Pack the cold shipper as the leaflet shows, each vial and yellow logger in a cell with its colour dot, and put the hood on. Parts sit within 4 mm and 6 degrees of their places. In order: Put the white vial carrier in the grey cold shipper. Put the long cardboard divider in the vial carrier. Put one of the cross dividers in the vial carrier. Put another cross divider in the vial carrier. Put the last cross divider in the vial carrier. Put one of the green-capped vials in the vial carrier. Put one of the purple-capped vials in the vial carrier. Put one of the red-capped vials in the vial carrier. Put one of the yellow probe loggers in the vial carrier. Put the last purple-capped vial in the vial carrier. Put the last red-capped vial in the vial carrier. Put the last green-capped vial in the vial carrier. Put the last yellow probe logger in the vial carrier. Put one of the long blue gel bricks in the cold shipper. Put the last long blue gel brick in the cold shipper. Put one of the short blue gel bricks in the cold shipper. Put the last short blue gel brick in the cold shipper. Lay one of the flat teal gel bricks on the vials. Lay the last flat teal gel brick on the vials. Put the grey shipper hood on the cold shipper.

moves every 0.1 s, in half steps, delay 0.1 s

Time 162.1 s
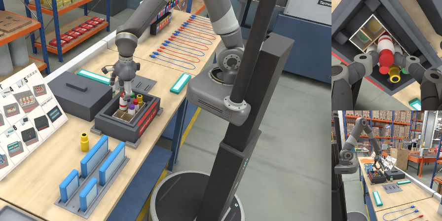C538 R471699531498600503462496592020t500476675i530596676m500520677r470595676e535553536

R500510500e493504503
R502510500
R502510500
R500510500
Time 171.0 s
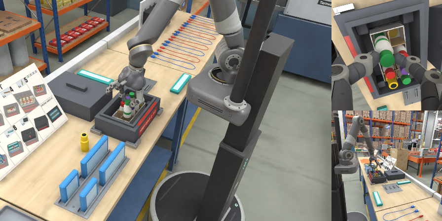C538 R478699516487599510422483560020t500477675i530595676m500521677r470594677e541550530

R500510500
R500510500
R500510500
R500510500
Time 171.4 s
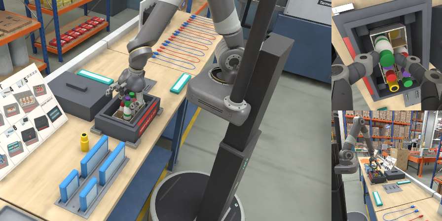C538 R478701516487599510422483560020t500477675i530595676m500521677r470594677e539551529

R502512500e488506506
R500512500e488506506
R500510502
R500510500
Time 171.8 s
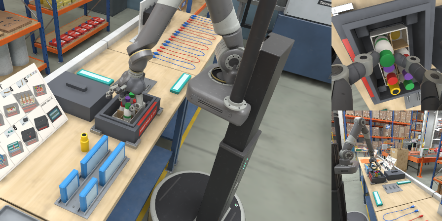C538 R478704516487599510422483560020t500477675i530595676m500521677r470594677e537552530

R500510500
R500510500
R500510500
R500510500
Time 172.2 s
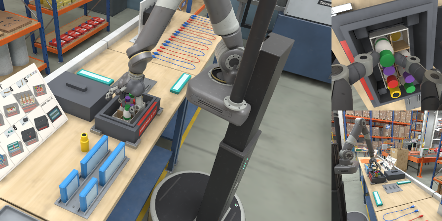C538 R477706516487599510422483560020t500477675i530595676m500521677r470594677e535554529

R500510500
R500510502
R502510502
R502510500
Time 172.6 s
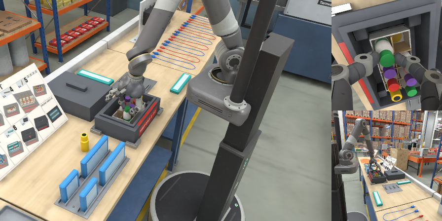C538 R477708516487599510422483560020t500477675i530595676m500521677r470594677e533555528

R500510500
R500510500
R500508500
hold
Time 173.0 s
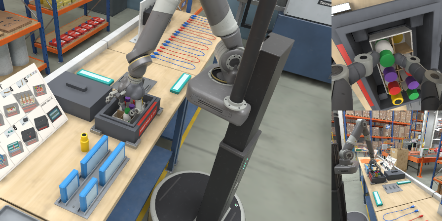C538 R477711516487599510422483560020t500477675i530595676m500521677r470594677e530556527

hold
R500502500t500506498m500490497
Rt500502499m500497499
Rt500499500m500501500
R500500500t500498500m500502500
R500498500t500497500m500503500
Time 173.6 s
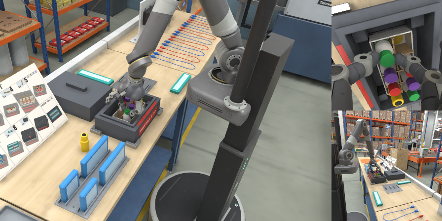C538 R477711516487599510422483560024t500476675i530595676m500523678r470594677e530556527

R500494500t500495500m500504500
R498480498t500488500i500513493m500511500r500515492
R490468491498504500500i500520489r500517491
R461474466497512497500i500518490r500517490
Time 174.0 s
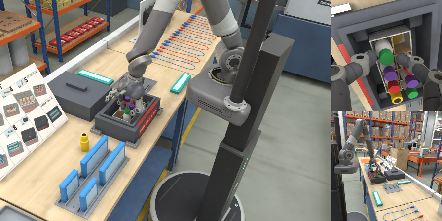C538 R477708516487599510422483560037t500469675i530601673m500529678r470601674e532555527

R431490441495518495500i500517489r500516489
R411502422495522495500i500511492r500514489
R404504416493524494500i500509493r500511491
R405502415493524496500
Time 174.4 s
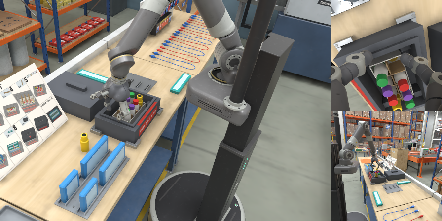C538 R461706502492599508431488572048t500463675i530622660m500534678r470620661e525560526

R406502419495524497500i500503497
R413506425495524497500
R425512434495520497500
R449516455496514499500i500503497
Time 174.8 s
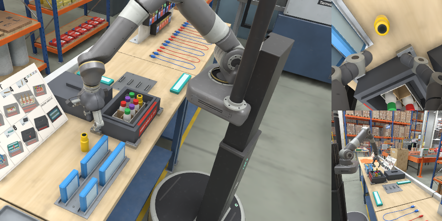C538 R442708484497600505446494584048t500463675i530622659m500534678r470624657e511573519

R469518474498508502500
R486512489
hold
hold
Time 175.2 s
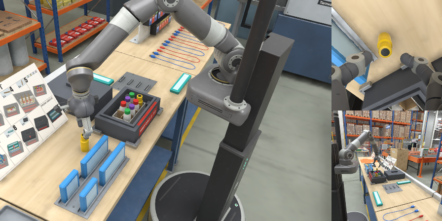C538 R436711479498600504450495586048t500463675i530622659m500534678r470624657e505581514

hold
hold
R500518502t500503501i500503498m500497501e490512508
R502536502498500500500t500511501m500489501e484520507
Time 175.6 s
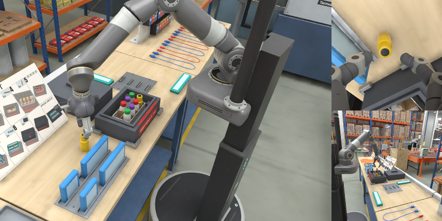C538 R436711479497600504450495586048t500463675i530622659m500534678r470624657e505580514

R502542502m500489500e484522500
R500534500t500505500m500497500
R502520500t500505499i500499501m500494498r500499501
Rt500504500i500501500m500496500r500501500
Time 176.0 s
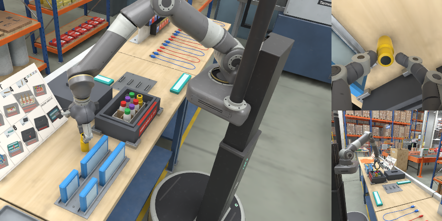C538 R436719479498600503450496586031t500472676i530624657m500526678r470624657e502585515

Rt500504499i500500501m500495499r500500501
Rt500506498i500495504m500492498r500495504
R500496500t500509497i500492507m500487495r500492507
R500478500i500492506m500487495r500492506
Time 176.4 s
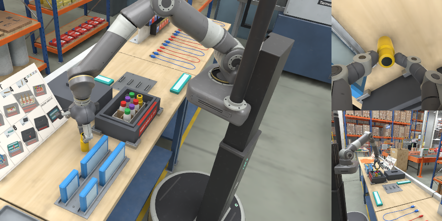C538 R436719479498600503450496586023t500475675i530621660m500522677r470620661e502585515

R502456502t500509497i500492506m500486495r500492506
R509430512i500492506m500487496r500492506
R521414525500502500500i500492505r500492505
R534410547500506500500i500492505r500492505
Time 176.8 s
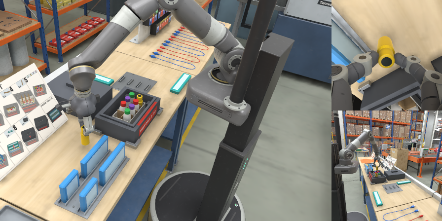C538 R437708481497600503450496587022t500475675i530613667m500521677r470612667e506579517

R550418567500506498500i500492505r500492505
R563438582500508498500i500492505r500492505
R569458592500508498500i500492505r500492504
R574474597500508498500
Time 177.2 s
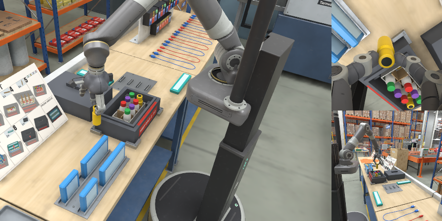C538 R449692497497600503455496589022t500475675i530603673m500521677r470603673e520564525

R572486597500508498500
R564502587500508498500i500499500r500496502
R553518572500508498500
R535530545
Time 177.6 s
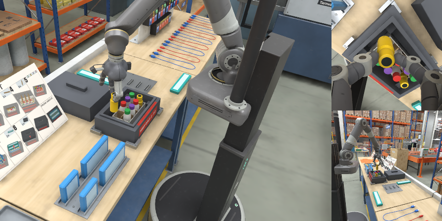C538 R464691517497600503460496592022t500475675i530598675m500521677r470597675e534554533

R515532522i500498500
R505520507
Ri500497501
R500500500
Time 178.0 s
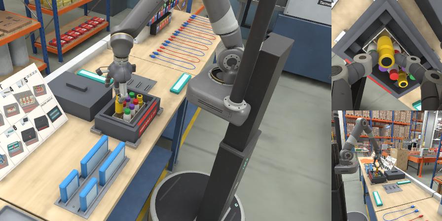C538 R467696521498600503461497592022t500475675i530596676m500521677r470595677e534554535

hold
hold
R500504498502502500500
R501508496504502501500
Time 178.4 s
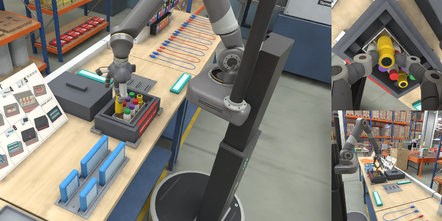C538 R467696521498600503462496592022t500475675i530595676m500521677r470595677e534554535

R501510496504500501500
R500510498
R502510500502500500500
R502510500
